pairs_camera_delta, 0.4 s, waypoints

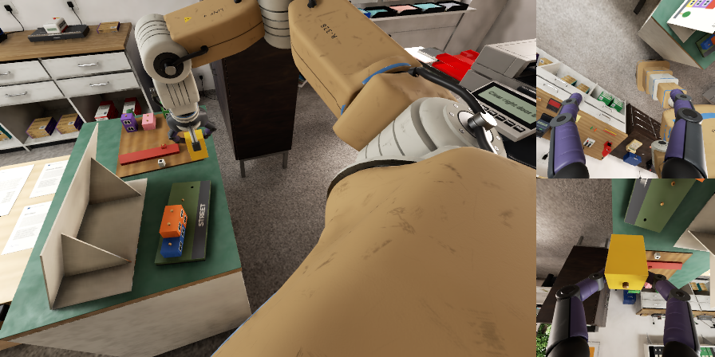R -207 -115 636, -18 22 96, -94 26 -23, 42, tips 0 -29 146, 0 29 146. L -542 191 -123, 0 66 75, 56 -62 55, 126, tips 0 75 146, 0 -74 147. Base. Head -56 49. Camera 665, 0 -66 -75

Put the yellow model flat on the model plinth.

R: position x=-81 y=+118 z=+12 rotation rx=-0.2 ry=+8.9 rz=+10.2 grip=-15 thumb thumb_x=+0 thumb_y=+17 thumb_z=-5 index index_x=+0 index_y=-25 index_z=-8 | L: position x=-1 y=+1 z=-1 rotation rx=+0.1 ry=+0.1 rz=-0.1 | base forward=+0 left=+0 turn_left=+0.0
